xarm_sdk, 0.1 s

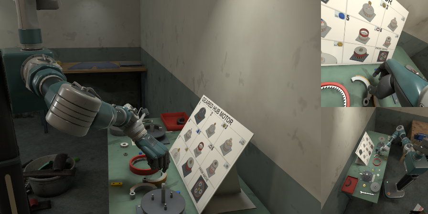R 378 -364 69, 11 7 -99, 56 -83 0, 16, tips 15 25 124, 15 68 126, 7 43 74, -10 40 66, -22 39 59. Base. Camera -41 -1104 585, 47 82 -32, 87 -50 1
arm.set_servo_cartesian([377.7, -364.0, 69.4, 179.7, -7.7, 34.1])
arm.set_gripper_position(139)
arm.move_thumb(15.0, 25.1, 124.3)
arm.move_index(15.1, 68.4, 125.7)
arm.move_middle(6.6, 43.2, 74.2)
arm.move_ring(-10.3, 40.1, 66.0)
arm.move_little(-21.7, 39.2, 59.3)
base.move(0.0, 0.0, 0.0)

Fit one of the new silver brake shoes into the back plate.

arm.set_servo_cartesian([377.0, -364.2, 68.5, 180.0, -2.8, 52.1])
arm.set_gripper_position(137)
arm.move_thumb(15.2, 25.0, 124.4)
arm.move_index(14.4, 68.3, 125.7)
arm.move_middle(6.5, 43.5, 73.7)
arm.move_ring(-10.4, 40.2, 66.2)
arm.move_little(-21.4, 39.5, 58.9)
base.move(0.1, 0.0, 0.0)
